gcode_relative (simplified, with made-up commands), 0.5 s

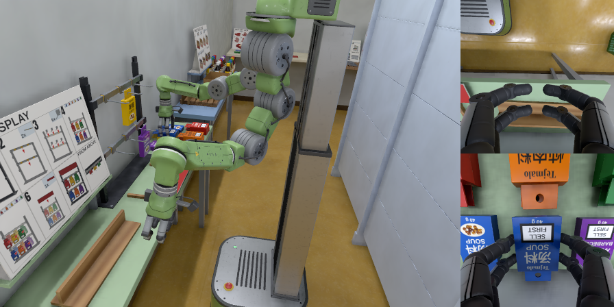R 571 -332 45, -1 0 -100, -4 100 0, 65, tips 18 -40 146, 18 41 146, -18 41 146, -18 -40 146. L 322 481 112, 17 0 -99, 0 100 0, 15, tips 18 15 130, 18 -15 131, -18 -15 131, -18 16 131. Base. Camera 75 1075 698, 9 -88 -47, -99 -14 6

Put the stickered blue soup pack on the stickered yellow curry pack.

T1 G91 G1 X0.4 Y-0.4 Z-1.0 A-0.1 B-0.2 C0.0 S50.5
T1 M100 (thumb) 0.0 -3.5 0.5
T1 M100 (index) 0.0 5.0 1.0
T1 M100 (middle) 0.0 5.0 1.0
T1 M100 (ring) 0.0 -5.0 1.0
T2 G91 G1 X0.0 Y0.0 Z0.0 A0.0 B0.0 C0.0 S14.2
